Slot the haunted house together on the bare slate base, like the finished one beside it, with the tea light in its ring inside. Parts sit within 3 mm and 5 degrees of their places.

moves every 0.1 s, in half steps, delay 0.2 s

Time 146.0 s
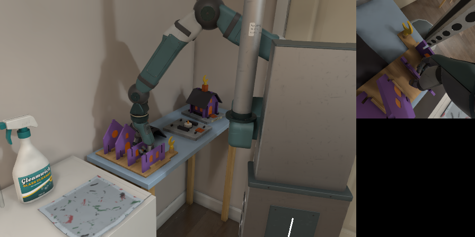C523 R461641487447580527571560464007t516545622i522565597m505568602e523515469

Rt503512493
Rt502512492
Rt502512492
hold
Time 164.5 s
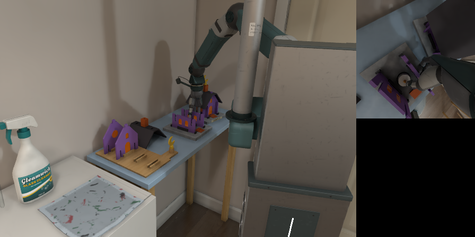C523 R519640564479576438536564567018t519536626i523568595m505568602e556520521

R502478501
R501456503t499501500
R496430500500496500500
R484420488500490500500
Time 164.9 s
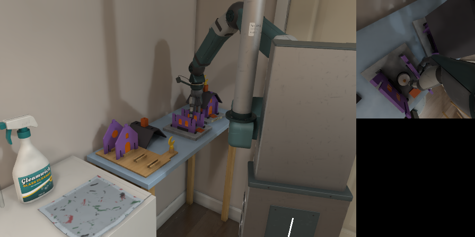C523 R519637564479576439536564567015t516539625i523568595m505568602e556519520

R454426468501476503500
R429440448501462503500
R413458436501454503500
R407470433501450503500
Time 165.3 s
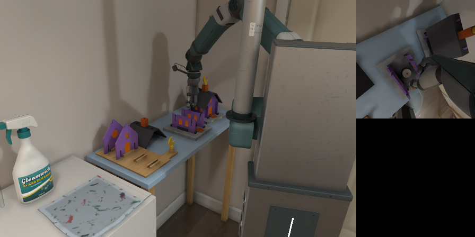C523 R513622560486576437527564572014t515539625i523568595m505568602e556510514

R406476432501448503500
R406480432501448503500
R404484431501448503500
R404486431502448504500
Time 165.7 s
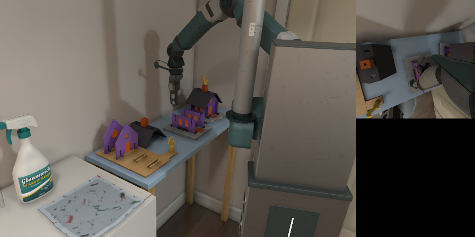C523 R492616544510577436495564576014t515539625i523568595m505568602e545508504

R407486430502450504500
R405486429502450504500
R406486427501450503500
R406488427501448503500
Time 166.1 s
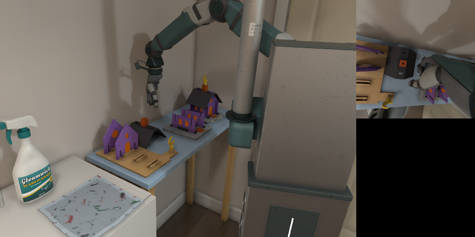C523 R475613531528577443469563571014t515539625i523568595m505568602e538511498

R406488427502448504500
R408490428501450505500
R415494432502454504500
R426502441501460503500
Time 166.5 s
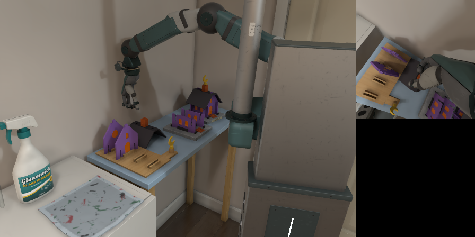C523 R455610516545579458443562554014t515539625i523568595m505568602e527520490

R446512458501470503500
R467518473501482503500
R485514486500492500500
R495506497500498500500
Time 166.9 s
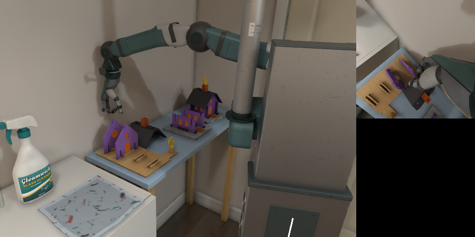C523 R442612506553580472430560538014t515539625i523568595m505568602e519534484

hold
hold
hold
R500508500
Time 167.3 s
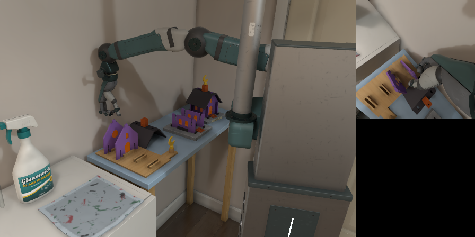C523 R440613505554580473429560536014t515539625i523568595m505568602e517538483

R500518500
R500528500
R500532500
R502532501
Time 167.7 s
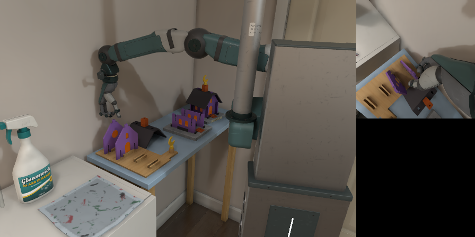C523 R440615505554580473429560536014t515539625i523568595m505568602e517539483

R503530499
R503526499
R501522498
R503516499
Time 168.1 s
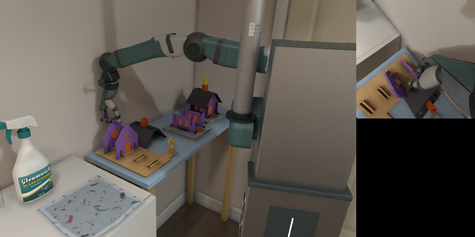C523 R441622505554580473429560536014t515539625i523568595m505568602e517542483

R503512499
R503506499
hold
hold
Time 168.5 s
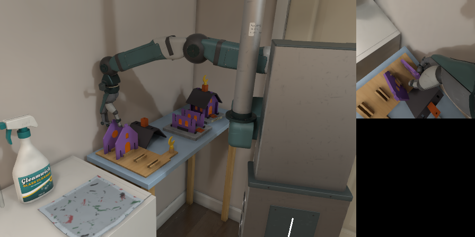C523 R441625505554580473429560536014t515539625i523568595m505568602e516543483

Rt502511496
Rt502514495
Rt502514495
Rt503513494
Rt503513493
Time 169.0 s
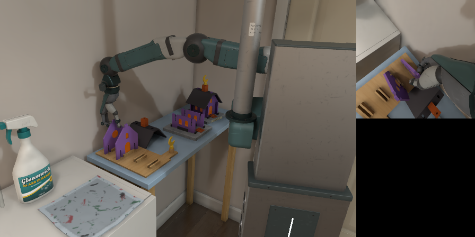C523 R441625505554580473429560536006t517547622i523568595m505568602e516543483

R500500500t503512493
Rt503512492
Rt503512492m500499500
Rt502512492
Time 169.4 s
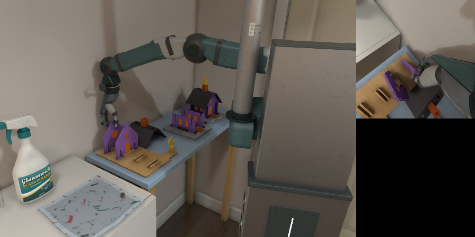C523 R441625505554580473429560536000t519558618i523568595m505569601e516543483

Rt502512492
Rt501512492
hold
R500498500
R500488500
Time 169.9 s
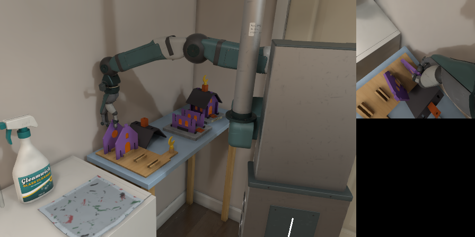C523 R441625505554580473429560536000t519559616i523569594m505570601e516543483

R500474500
R502458501
R503446502
R509436508
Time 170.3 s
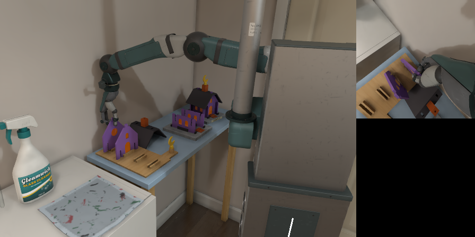C523 R441622505554580473429560536000t519559616i523569594m505570601e517542483

R519426516
R534422530
R550424542
R563436554
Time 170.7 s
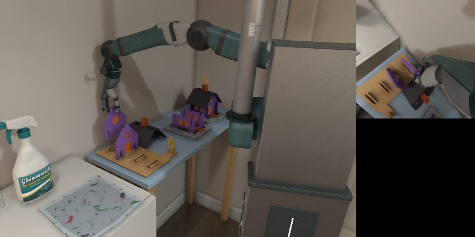C523 R444608507554580473429560536000t519559616i523569594m505570601e519533483

R573452565499498497500
R578468568
R580478569
R582486570
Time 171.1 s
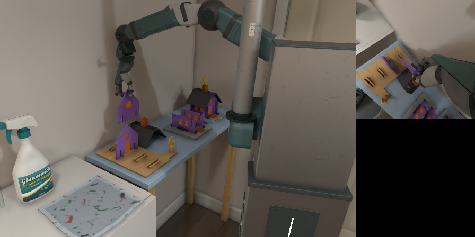C523 R457596519554580473429561536000t519560616i523569594m505570601e528517487

R582492573498500499500
R582494573
R582494573498498499500
R583494571498498499500
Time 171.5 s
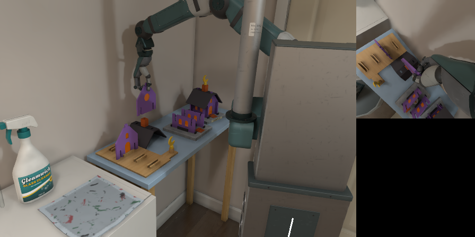C523 R474594534555579472429561536000t519560616i523569594m505570601e537508493

R583496571
R581500572498500499500
R581502572
R575508566
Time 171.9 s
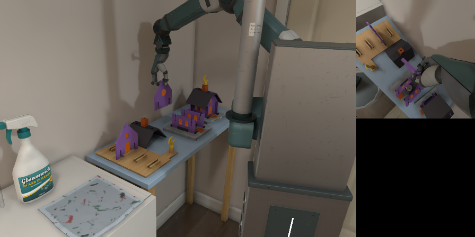C523 R492593549555579472429562534000t519560616i523569594m505570601e546504499

R566514556
R553524544498498499500
R539532533
R521536520
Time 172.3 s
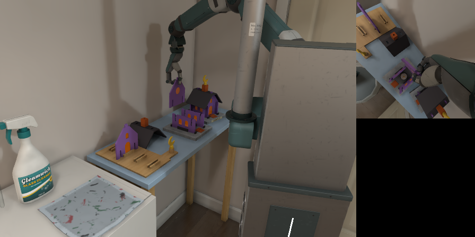C523 R507595562555578471430562534000t519560616i523569594m505570601e552504506

R508534507
R500520500
hold
R500500500
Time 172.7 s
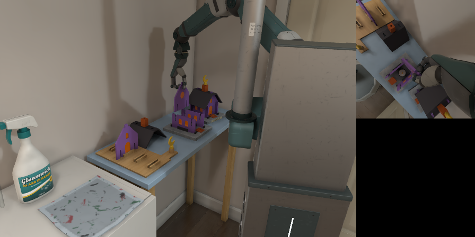C523 R511602565556578471430563533000t519560616i523569594m505570601e553507510

hold
R500500500
R499506502503500502500
R499514502505498503500
R499516502
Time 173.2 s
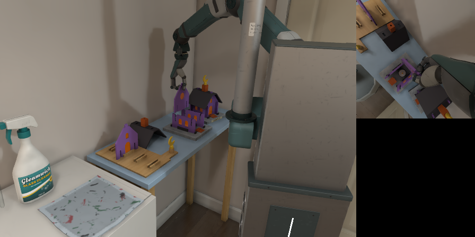C523 R511603565556578472429563533000t519560616i523569594m505570601e553507510

R500516500
R500518500500500500500
R500520500
R500522500
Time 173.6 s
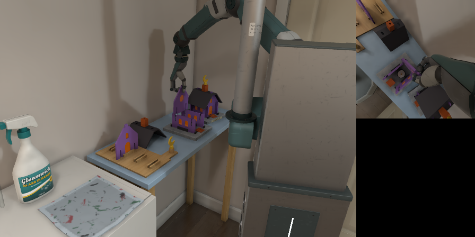C523 R510607566555579473428561534000t519560616i523569594m505570601e553508510

R500526500
R501526498
R500524500
R500522500
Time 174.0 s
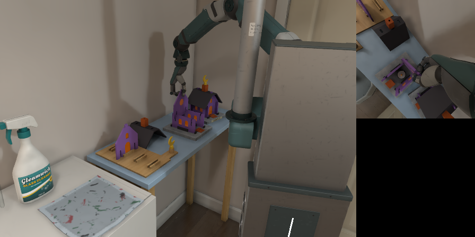C523 R510612566555579473428561534000t519560616i523569594m505570601e552511512

R500522500
R498524499
R498528499
R499530497
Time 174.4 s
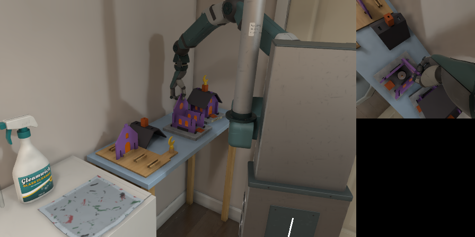C523 R510616566555579473428561534000t519560616i523569594m505570601e551512512

R499528497
R498520499
R500514500
hold
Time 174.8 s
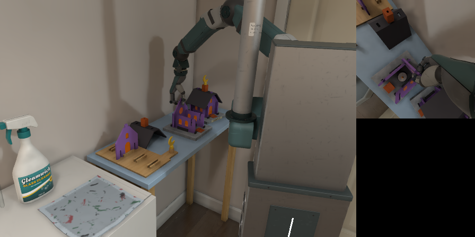C523 R510622565555579473428561534000t519560616i523569594m505570601e550515514

hold
hold
Rt501486507m500499500
Rt500487506
Rt499487506
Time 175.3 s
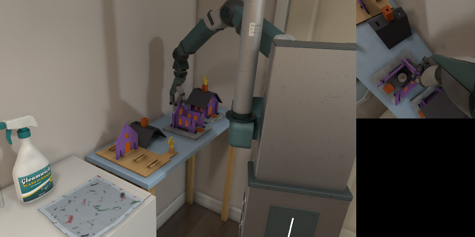C523 R510623565555579473428561534000t519560616i523569594m505570600e549516514

Rt501486505i500500499m500501500
R500500500t501486504
Rt499491503
Rt496497500
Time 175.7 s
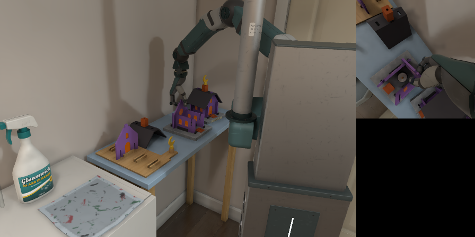C523 R510623565555579473428561534008t519546623i523568595m505569600e549516514

hold
Rt497501499
Rt498501500
Rt499501500
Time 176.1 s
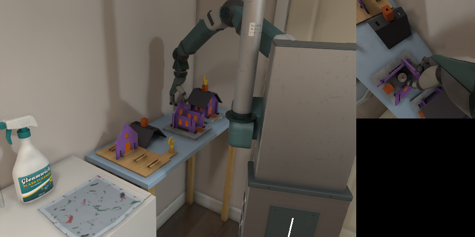C523 R510624565555579473428561534017t517537625i523568594m505570600e549516514

hold
R500496500
R497478501t500501500
R496458500
R488440488
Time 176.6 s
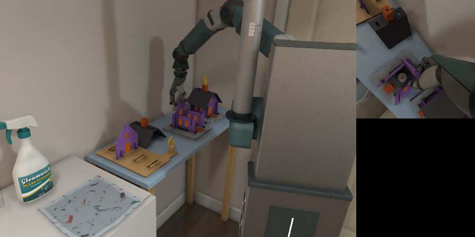C523 R510623565555579473428561534016t515538625i523568594m505570600e549516514

R479432473
R459448445
R441470423
R431488409500502500500
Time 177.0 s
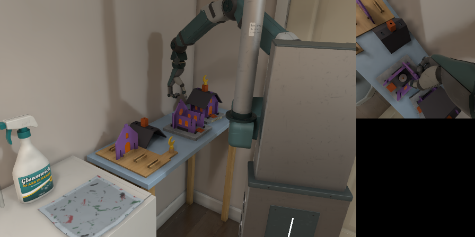C523 R506611562555579474428561534015t516539625i523568594m505570600e550510510

R429494408
R430498407
R430498407
R430498407500502500500
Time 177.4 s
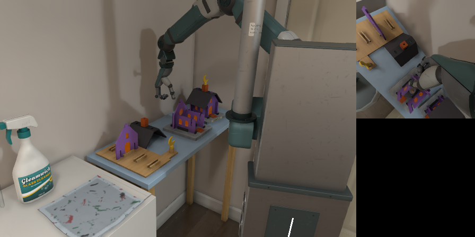C523 R492608543555579473428561535015t516539625i523568594m505570600e545506501

R432498408
R431500409
R431502409
R431502409502502501500
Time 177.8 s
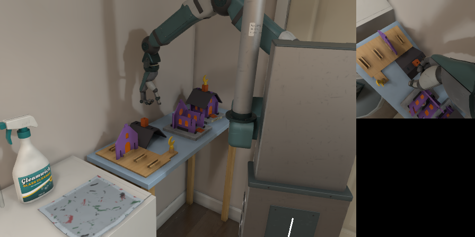C523 R477608523555579473429561535015t516539625i523568594m505570600e538506492

R432504408
R437506415
R446510428
R461520449
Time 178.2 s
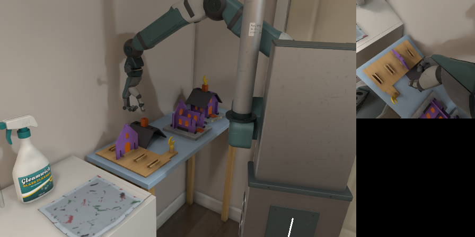C523 R463608504554580473429560536015t516539625i523568594m505570600e531509483

R476524467
R488518486
R498506496
R502500501
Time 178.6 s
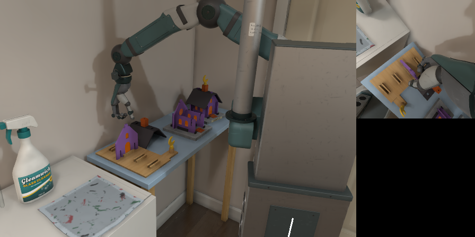C523 R455612495554580473429561536015t516539625i523568594m505570600e526514478

hold
hold
R502508501
R502518501
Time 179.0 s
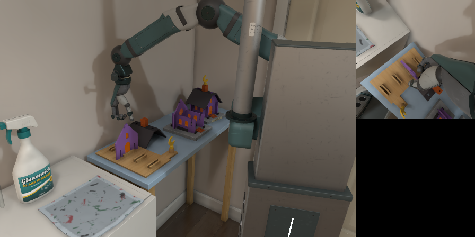C523 R455613495554580473429560536015t516539625i523568594m505570600e525515477

R502528501
R500532500
R501532498
R501530498
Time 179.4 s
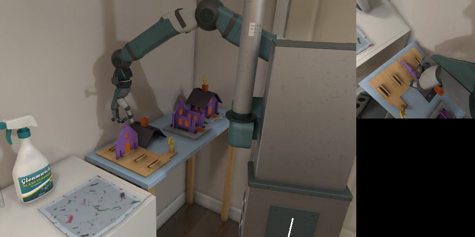C523 R455617495554580473429560536015t516539625i523568594m505570600e524516478

R503528499
R503524499
R503516499
R503512499
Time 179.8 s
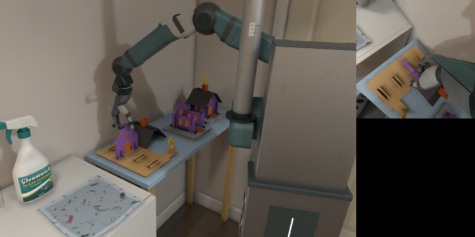C523 R455623495554580473429560536015t516539625i523568594m505570600e523519478

hold
hold
hold
Rt502511496
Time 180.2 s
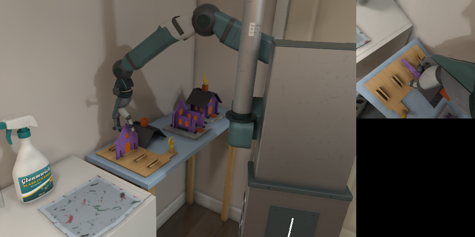C523 R456626494554580473429560536015t516539625i523568594m505570600e522521478

Rt502514495
Rt502514495
Rt502513494
Rt503513493
Rt503512493
